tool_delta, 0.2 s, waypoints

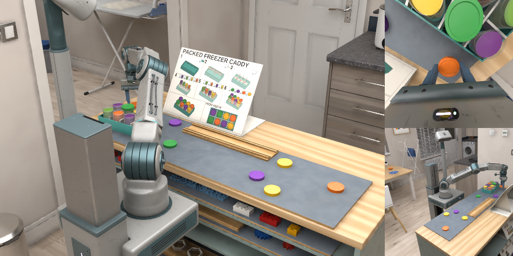R -266 849 1971, 1 100 0, -100 1 -6, 52. Base. Camera 910, -1 44 90, 100 2 0

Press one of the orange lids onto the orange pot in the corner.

R558475442500500500487 B500500500
